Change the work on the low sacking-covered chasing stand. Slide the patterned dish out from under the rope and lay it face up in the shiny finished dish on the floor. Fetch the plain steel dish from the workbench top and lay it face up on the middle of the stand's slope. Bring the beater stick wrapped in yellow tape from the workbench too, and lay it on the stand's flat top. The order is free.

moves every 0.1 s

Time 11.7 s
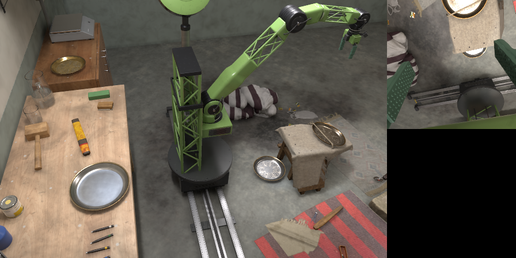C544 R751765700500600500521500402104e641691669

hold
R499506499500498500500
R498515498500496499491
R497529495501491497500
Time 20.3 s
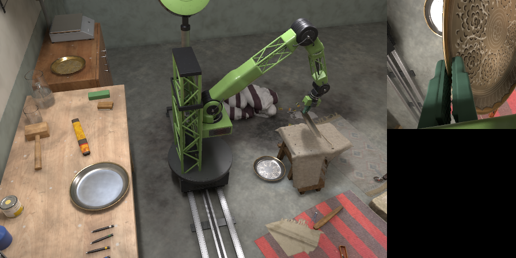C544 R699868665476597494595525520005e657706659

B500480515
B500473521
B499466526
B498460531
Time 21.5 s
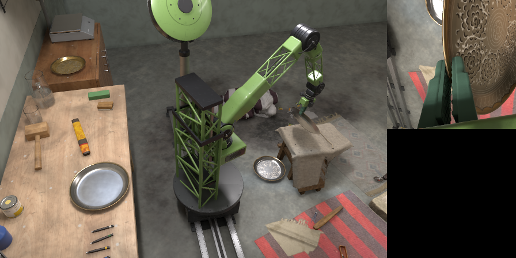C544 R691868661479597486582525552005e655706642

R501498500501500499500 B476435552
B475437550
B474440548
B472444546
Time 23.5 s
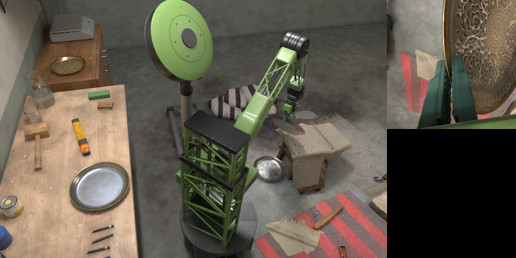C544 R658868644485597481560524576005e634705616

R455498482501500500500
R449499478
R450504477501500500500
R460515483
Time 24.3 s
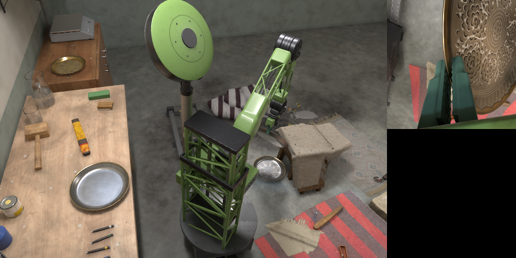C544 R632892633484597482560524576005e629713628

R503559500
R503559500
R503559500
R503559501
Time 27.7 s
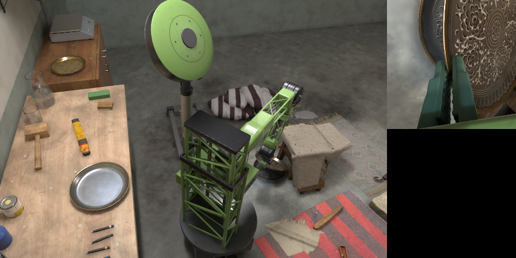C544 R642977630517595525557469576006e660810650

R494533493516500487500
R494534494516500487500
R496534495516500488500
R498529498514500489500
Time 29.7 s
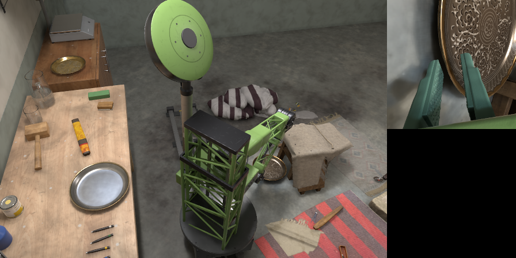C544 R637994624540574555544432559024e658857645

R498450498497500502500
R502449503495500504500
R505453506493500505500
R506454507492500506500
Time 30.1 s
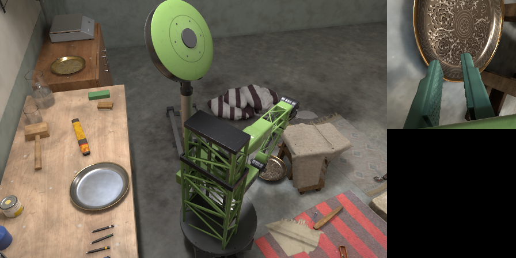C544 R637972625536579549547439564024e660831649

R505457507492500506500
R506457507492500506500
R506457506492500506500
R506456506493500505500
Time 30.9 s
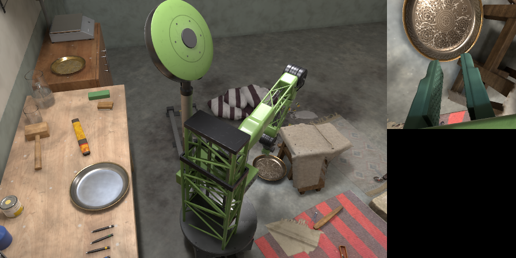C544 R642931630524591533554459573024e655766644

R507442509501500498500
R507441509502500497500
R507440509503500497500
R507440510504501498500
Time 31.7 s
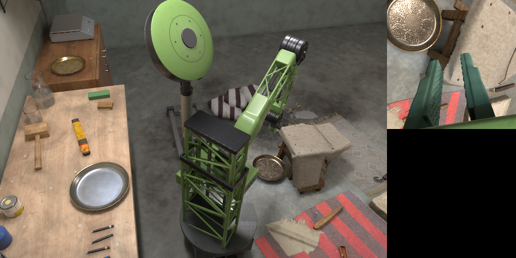C544 R648879638531587539552450569024e634709620

R506442509503500498500
R507443509503500497500
R507442509503501497500
R506440509504501498500
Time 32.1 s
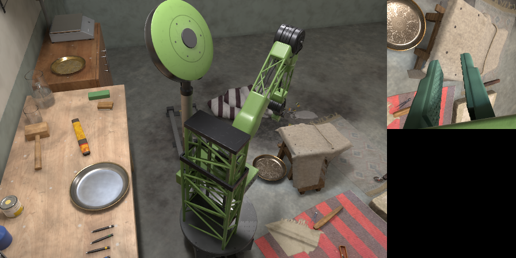C544 R651853642534584543550445567024e619686603

R506439509504500498500
R507438509503500497500
R506437509503500497500
R506436510504500498500
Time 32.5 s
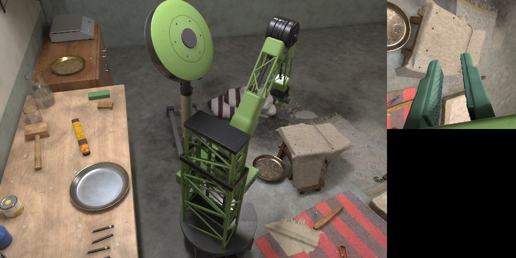C544 R653826646537580547548440564024e603668583

R506437509504501498500
R506436509504501497500
R506438509503500497500
R505441508503500498500
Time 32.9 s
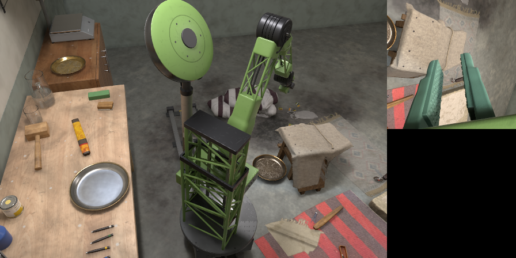C544 R656798650541576551546435560024e587657564

R504453507503500499500
R503469504502500499500
R502484502
R500494501501500499500
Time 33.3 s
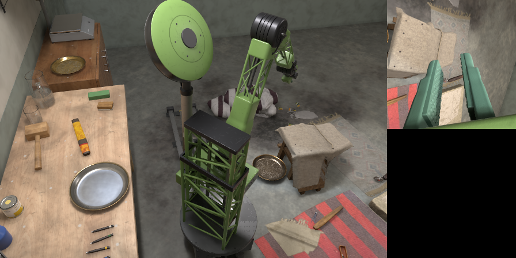C544 R657782652542574553546433558024e580653555

hold
hold
hold
B500499502
B498497507
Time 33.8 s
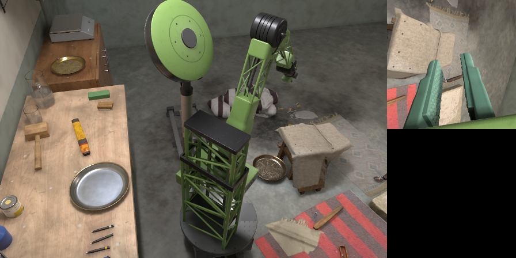C544 R657782652542573554545432558024e580653555

B495495514
R500499500 B492492520
B490488526
B488485533
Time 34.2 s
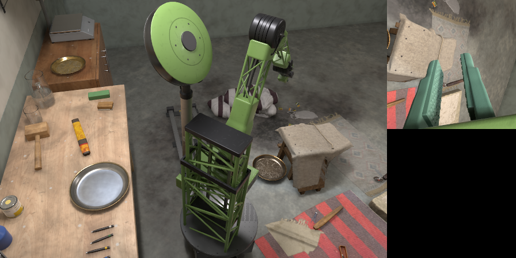C544 R649782654539573556542432560024e578653553

B484484539
B481482545
B478478550
B473476555
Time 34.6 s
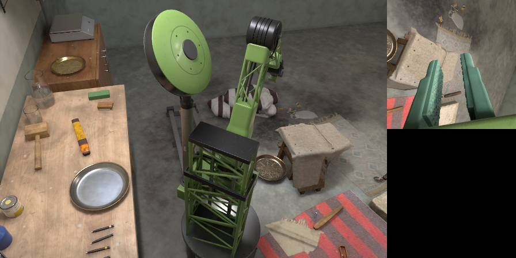C544 R630782656531573561533432565024e573653546

B469475559
B465474564
B460474568
B456474572
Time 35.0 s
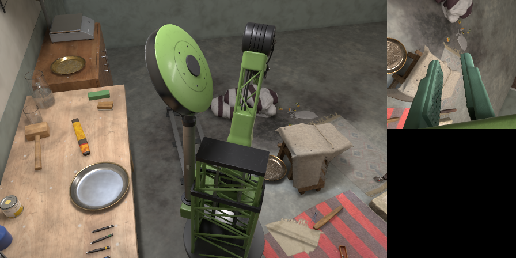C544 R599782651519573565520432571024e565653532

B452474575
B447476577
B443478579
B440480581
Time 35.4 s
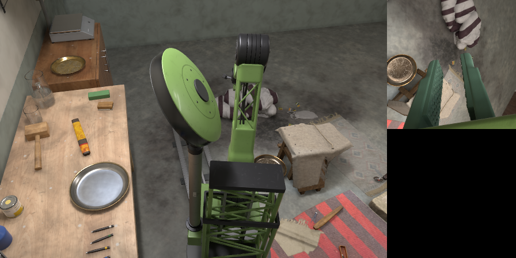C544 R561782633503573568503432573024e556653509

B437485583
B435489584
B434492583
B434496583
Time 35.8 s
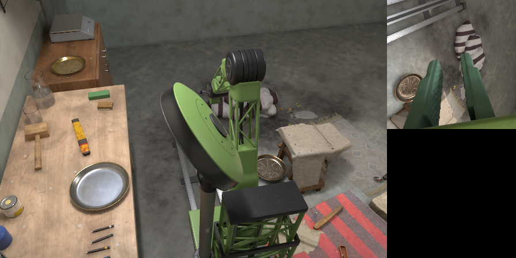C544 R519782600485573566484432571024e545653479

B436500582
B438505581
B440509579
B443511577
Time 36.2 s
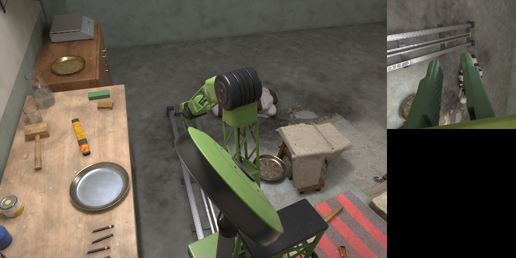C544 R480782557469573561467432565024e536653447

B447514574
B452516571
B457517567
B462518563
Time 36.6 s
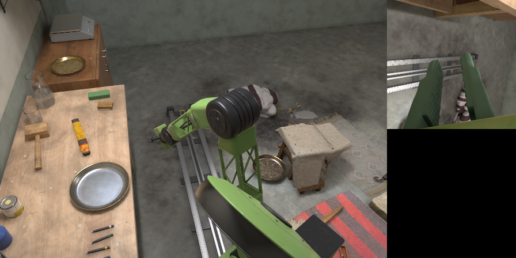C544 R451782512457573553453432556024e529653417

B466518559
B470518553
B475517548
B479515543
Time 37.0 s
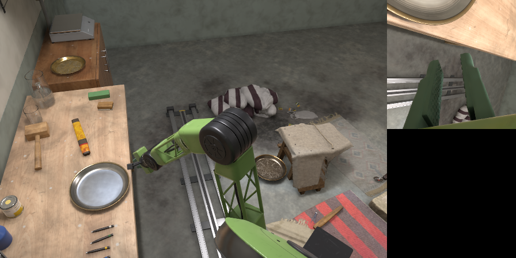C544 R431782475448573545444432548024e524653394

B482513537
B486511531
B490509525
B493507519
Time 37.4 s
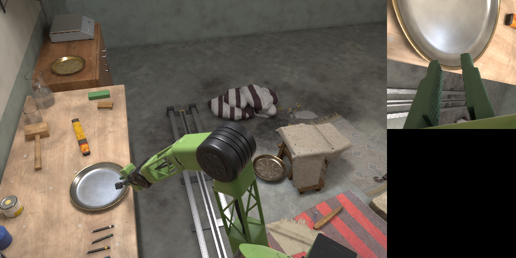C544 R421782452444573539440432542024e522653381

B495505512
B497502506
hold
hold
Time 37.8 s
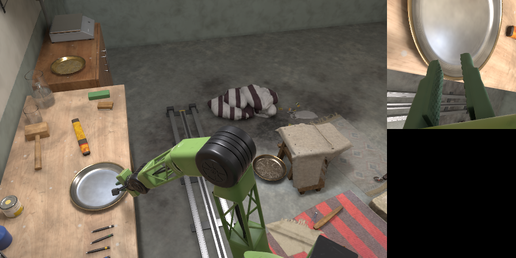C544 R419782446443573538439432540024e521653378

hold
hold
R499508499
R499518498
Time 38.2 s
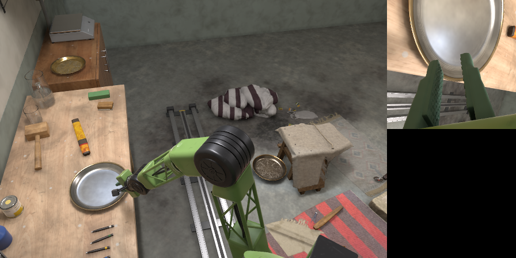C544 R419785446443573538439432540024e521653378

R498531496500499500500
R498538494
R498534495500499500500
R500523496
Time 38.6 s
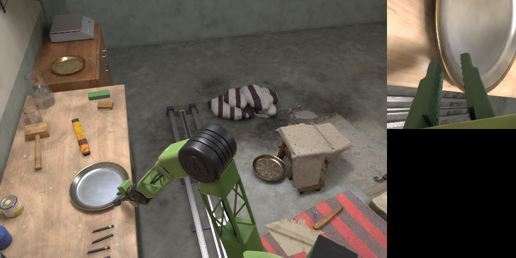C544 R418799444443573537439432540024e510657384

R500511498
hold
hold
hold
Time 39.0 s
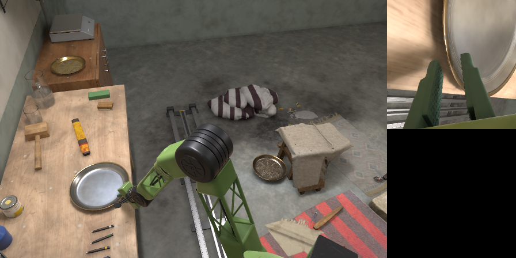C544 R418801444443573537439432540024e508658385

R498503502
R495506504500500500493
R491510506
R489513508500500500492
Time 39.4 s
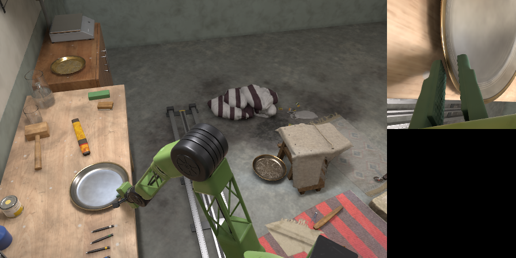C544 R415804446443573537438432540015e505660387

R488513508
R490509507
R493505505
R495504503500500500488
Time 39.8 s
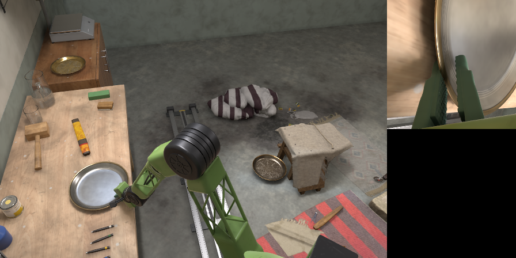C544 R411807448443573537438432540010e500663391

hold
hold
hold
R500500501500500499500
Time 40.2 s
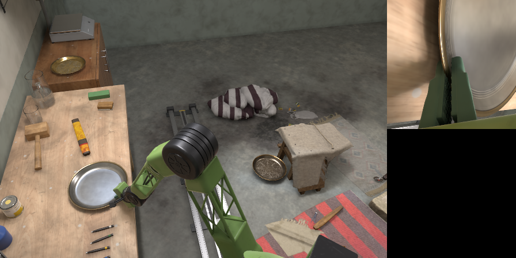C544 R411808448443573537439432540004e499663392

R501495500499500497500
R503488499497500494500
R505478498494500490500
R507470496491500487500
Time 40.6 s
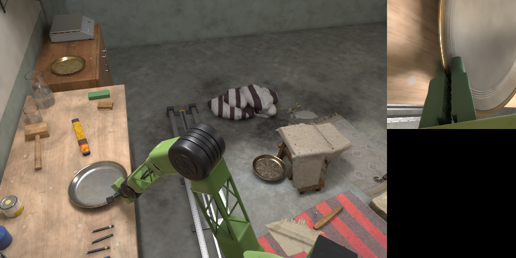C544 R412801448452582532431442544004e503661389

R509465494490500485500
R510465493490500484500
R510465493490500484500
R510465493489500483500
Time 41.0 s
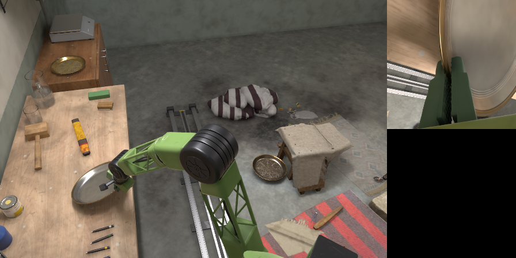C544 R417786445473595518420468551004e511657383

R510464493489500483500
R511465493488500483500
R512465492488500482500
R511464493488500481500
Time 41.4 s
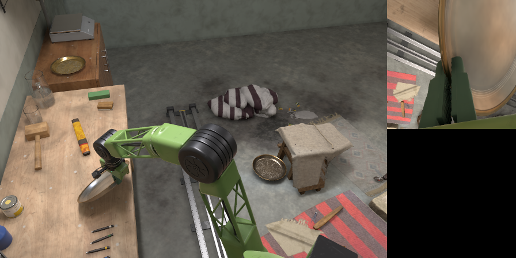C544 R422770441500600500416500554004e510657384

R512460493488500481500
R509457495490500485500
R505452496494500491500
R502457498498500496500
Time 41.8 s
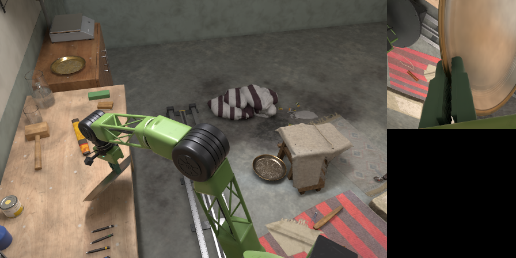C544 R426751439521597487419525553004e506659387

R501469500
R500482501500500501500
R499492500
R499497500
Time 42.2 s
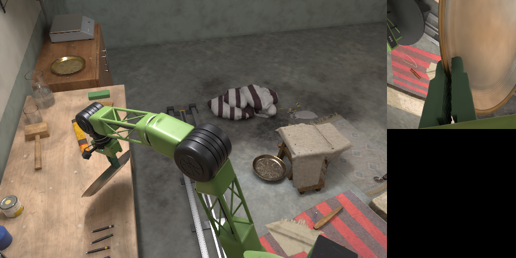C544 R426744439521597486419525552004e507659386

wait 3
R499499500501500501500
B501499497
R500498500 B502498491
B504496484
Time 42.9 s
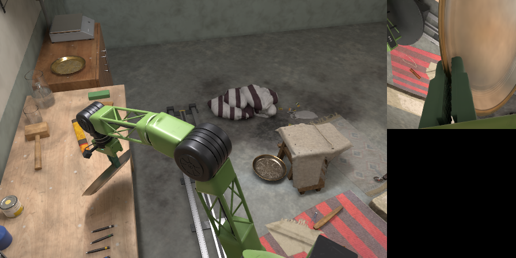C544 R427744441521597486419525553004e508659387

B506494478
B508493473
B510491467
B512489461
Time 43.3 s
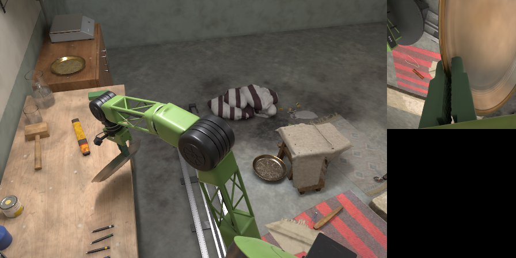C544 R434744457520597485424525560004e511659397

B515489455
B517488450
B519486445
B523485440
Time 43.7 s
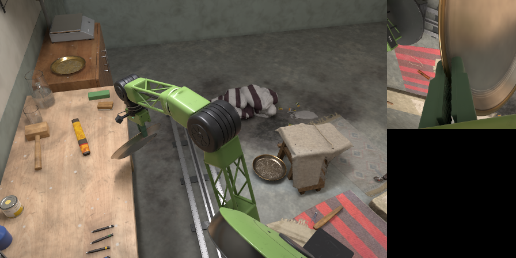C544 R451744486517597482434525571004e517659415

B526485436
R500499501 B529484433
B532485429
B536486426
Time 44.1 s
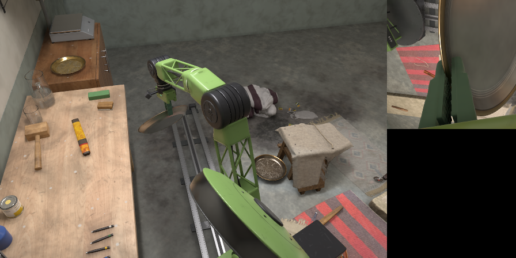C544 R477744523513597479450525583004e527659439

B538487423
B541489420
B543491419
B545494418
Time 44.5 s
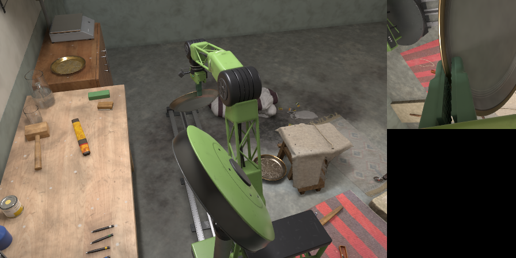C544 R513744558507597476472525593004e542659465

B546497417
B547499416
B546502416
B545505417
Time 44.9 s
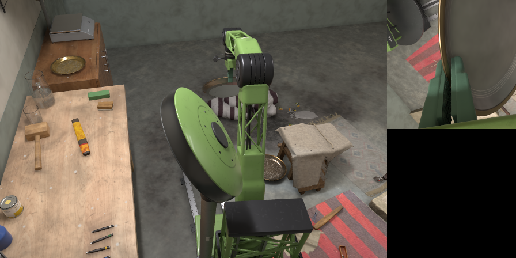C544 R554744586501597475496525597004e558659489

B544508418
B543511419
B540513421
B537514424
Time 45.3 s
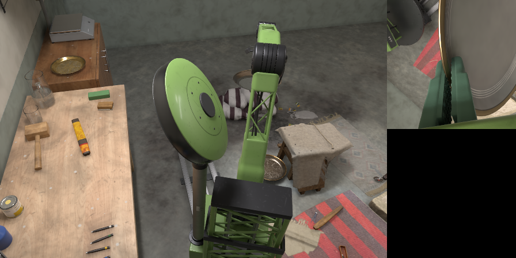C544 R595744601495597476520525595004e574659506

B534516427
B531517430
R499498500501499500500 B528516434
B524516438
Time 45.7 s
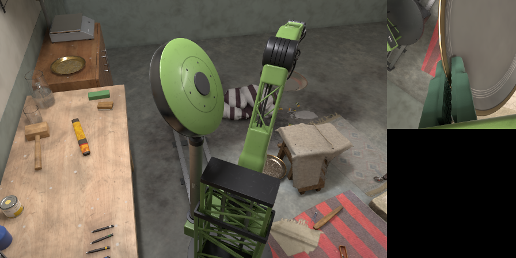C544 R628744604489597477540525588004e587659516

B520516442
B518515447
B515514452
B512513457
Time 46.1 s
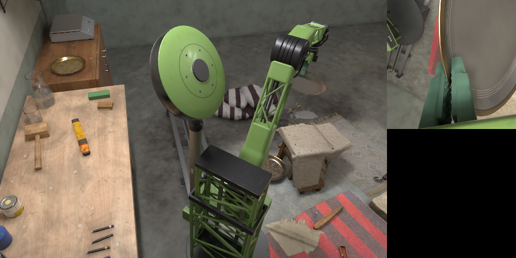C544 R652745600486597479554525581004e597659520

B511511463
B509509468
B506508474
B504506481
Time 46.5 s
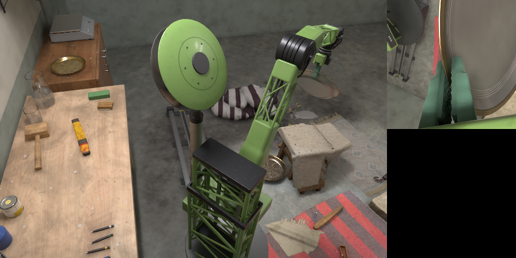C544 R665744595484597481562525575004e602659520

B503503487
R501499500501500499500 B502502493
R500498500
hold
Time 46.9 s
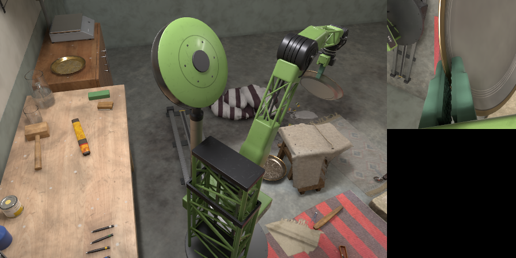C544 R668744593484597482564525573004e603659520

hold
hold
R503507504
R507517509
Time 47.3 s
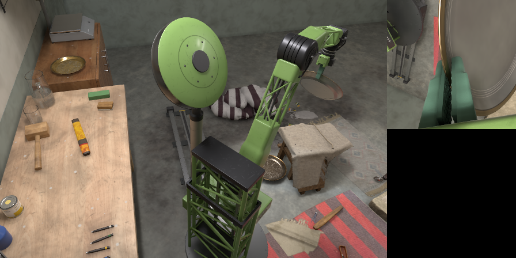C544 R669747594484597482564524573004e604659521

R512532516
R516544521
R519551524
R519553524
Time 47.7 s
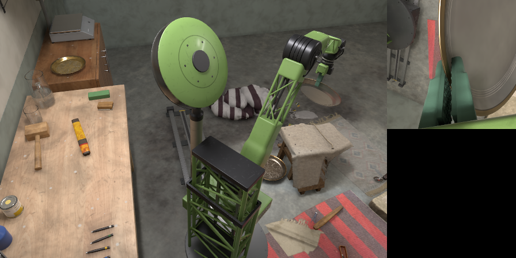C544 R676767604484597482564525573004e613666532

R519554525501501499500
R519554525
R520554525
R520554526
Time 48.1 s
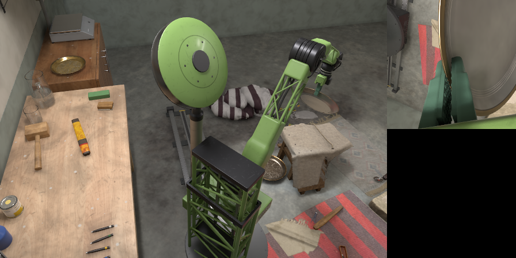C544 R684792615484597482564524573004e625677546

R520554526500501500500
R519554525
R520554525
R519554526
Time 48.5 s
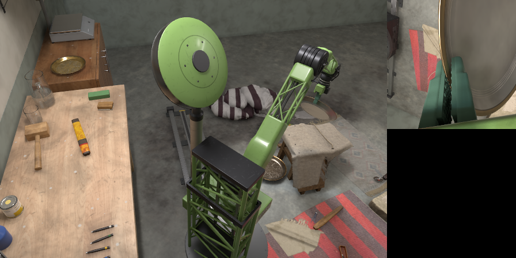C544 R693816626483597481565525572004e638693561

R520554526
R520554526501501499500
R520554525
R519554526
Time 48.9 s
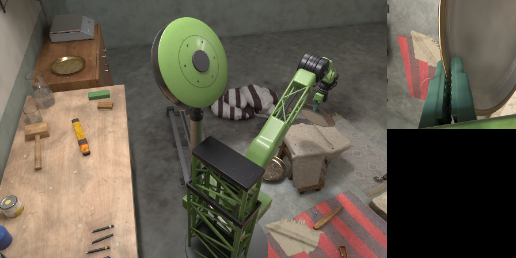C544 R702841637483597482566525571004e649712574

R519554525
R518553523
R514551518501501499500
R508546512
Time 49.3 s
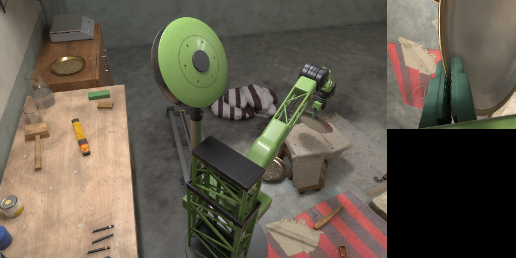C544 R708865645483597482566525570004e658733585

R504534506
R502521502
R500508500
hold
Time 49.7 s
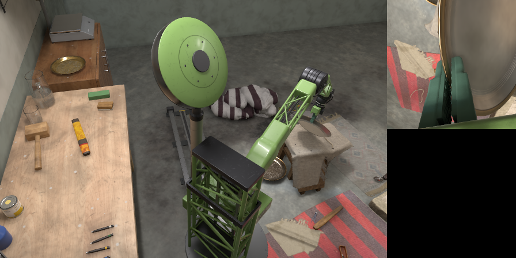C544 R709873646483597482566525571004e660741588

R500497501
R501498501
R501499501
R501504500501500498500
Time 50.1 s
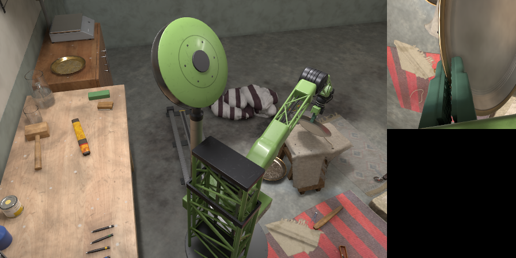C544 R709874646483597482566525571004e660741589

R502511500502500496500
R503524500505500491500
R504535501508501487500
R502537502510501485500
